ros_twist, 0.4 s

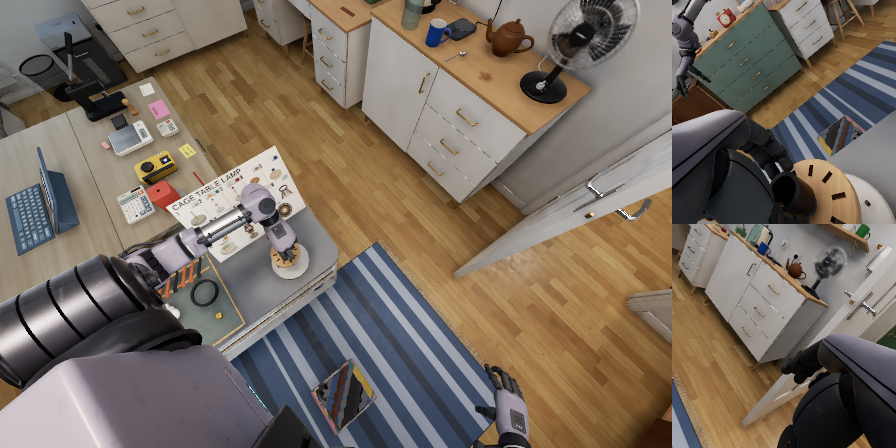R 388 -375 158, 21 12 -97, 91 34 23, 96, tips 15 -12 123, 26 106 124, 5 106 125, -16 106 122, -40 102 103. L 260 349 177, 0 1 -100, 20 98 1, 43, tips 15 -17 124, 23 -76 125, 5 -76 125, -11 -40 64, -27 -38 58. Base. Head 44 67. Camera 202 40 1008, 28 27 -92, 69 -72 0

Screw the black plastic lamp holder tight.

right_twist: {linear: {x: 0.000, y: 0.000, z: 0.000}, angular: {x: 0.00, y: 0.00, z: 0.00}}
right_gripper: {position: 0.096}
right_thumb: {thumb_x: 0.000, thumb_y: 0.000, thumb_z: 0.000}
right_index: {index_x: 0.000, index_y: 0.000, index_z: 0.000}
right_middle: {middle_x: 0.000, middle_y: 0.000, middle_z: 0.000}
right_ring: {ring_x: 0.000, ring_y: 0.000, ring_z: 0.000}
right_little: {little_x: 0.000, little_y: 0.000, little_z: 0.000}
left_twist: {linear: {x: 0.000, y: 0.001, z: -0.002}, angular: {x: 0.01, y: 0.01, z: 2.13}}
left_gripper: {position: 0.044}
left_thumb: {thumb_x: 0.000, thumb_y: 0.000, thumb_z: 0.000}
left_index: {index_x: 0.000, index_y: 0.000, index_z: 0.000}
left_middle: {middle_x: 0.000, middle_y: 0.000, middle_z: 0.000}
left_ring: {ring_x: 0.000, ring_y: 0.000, ring_z: 0.000}
left_little: {little_x: 0.001, little_y: 0.000, little_z: 0.004}
cmd_vel: {linear: {x: 0.000, y: 0.000}, angular: {z: 0.000}}
head: {pan: 0.00, tilt: 0.00}
